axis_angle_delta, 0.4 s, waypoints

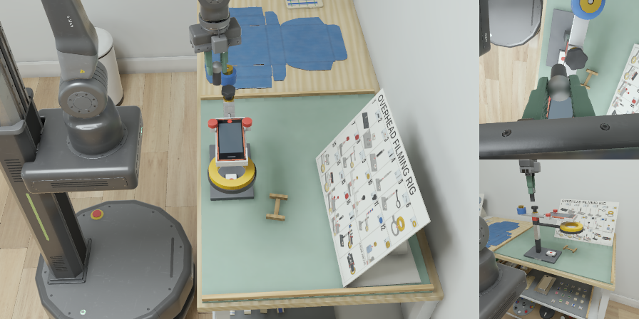R 397 -35 380, 0 0 -100, 97 26 0, 24. Base. Camera 411 -1126 1285, 2 66 -75, 100 -4 -1

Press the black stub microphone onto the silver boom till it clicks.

position: 2.9 -4.4 -3.2; rotation: -0.99 -0.12 0.00 0.4; gripper: 0.0
base: 0.0 0.0 0.0
